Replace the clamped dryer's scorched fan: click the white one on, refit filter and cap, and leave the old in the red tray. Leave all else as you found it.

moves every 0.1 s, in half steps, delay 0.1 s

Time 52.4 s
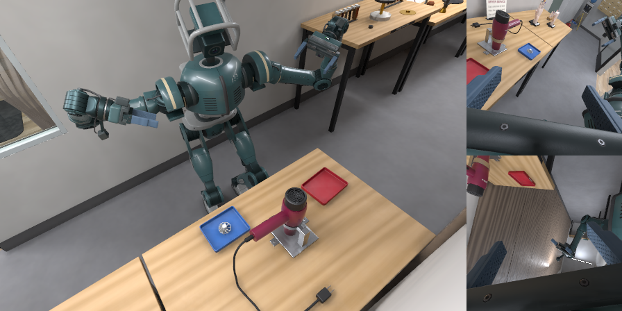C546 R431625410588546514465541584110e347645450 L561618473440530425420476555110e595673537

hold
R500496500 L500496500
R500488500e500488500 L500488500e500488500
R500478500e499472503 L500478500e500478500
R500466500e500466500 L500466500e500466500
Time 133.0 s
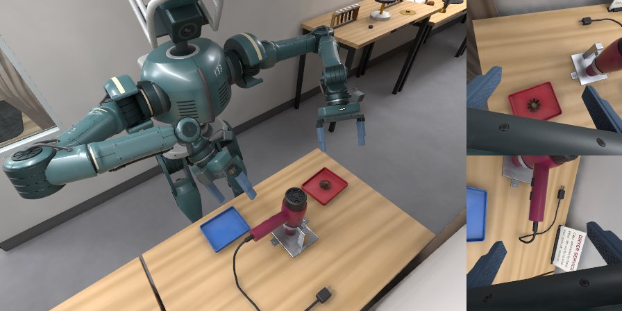C546 R493641345550579464571439465110e399590330 L575645391510574434401500485110e577610502

hold
hold
hold
hold
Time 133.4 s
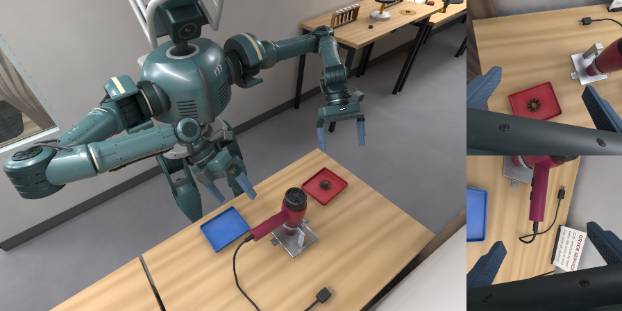C546 R493641345550579464571439465110e399590330 L575645391510574434401500485110e577610502

hold
hold
hold
hold
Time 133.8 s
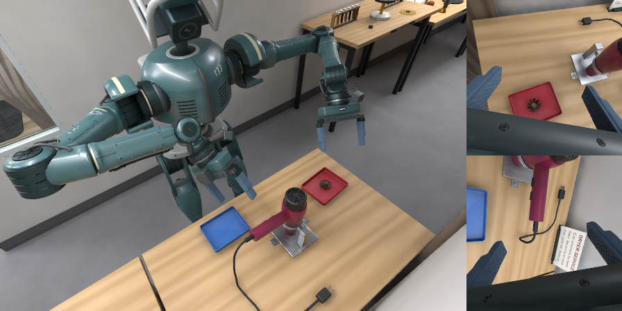C546 R493641345550579464571439465110e399590330 L575645391510574434401500485110e577610502

done
